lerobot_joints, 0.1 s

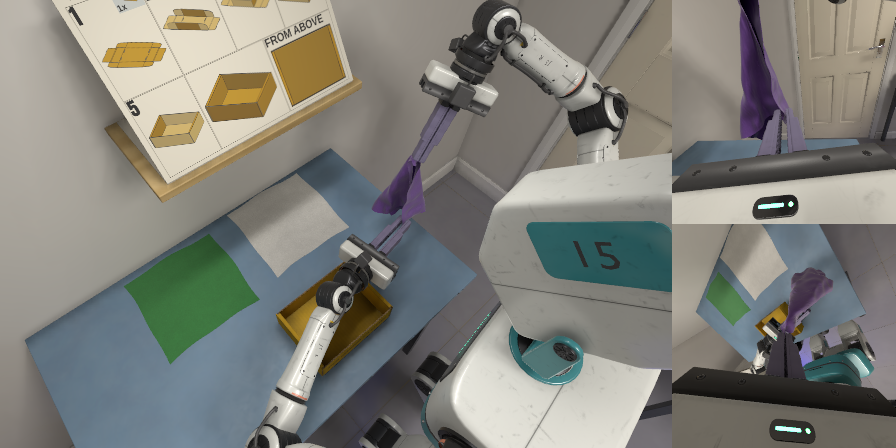R joints 124 52 -86 86 -49 100 100, 432 -200 369, 3 46 -88, -78 -54 -31, 1. L joints 52 26 -69 106 -80 22 -42, 413 -171 164, 7 -99 -10, -100 -7 0, 10. Torso joints 292. Base. Camera 183 332 969, 36 -41 -84, -73 -69 2
{"right_j1.pos": 124.5, "right_j2.pos": 51.6, "right_j3.pos": -86.1, "right_j4.pos": 85.8, "right_j5.pos": -48.9, "right_j6.pos": 100.3, "right_j7.pos": 100.5, "right_grip.pos": 1, "left_j1.pos": 52.2, "left_j2.pos": 26.0, "left_j3.pos": -69.1, "left_j4.pos": 106.4, "left_j5.pos": -79.6, "left_j6.pos": 22.1, "left_j7.pos": -41.6, "left_grip.pos": 7, "t1.pos": 291.6, "forward.pos": 0.0, "left.pos": 0.0, "turn_left.pos": 0.0}

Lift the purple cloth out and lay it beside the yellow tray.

{"right_j1.pos": 124.5, "right_j2.pos": 51.6, "right_j3.pos": -86.1, "right_j4.pos": 85.8, "right_j5.pos": -48.9, "right_j6.pos": 100.3, "right_j7.pos": 100.5, "right_grip.pos": 1, "left_j1.pos": 52.1, "left_j2.pos": 26.0, "left_j3.pos": -69.0, "left_j4.pos": 106.3, "left_j5.pos": -79.6, "left_j6.pos": 22.1, "left_j7.pos": -41.7, "left_grip.pos": 4, "t1.pos": 291.6, "forward.pos": -0.2, "left.pos": 0.0, "turn_left.pos": 0.0}
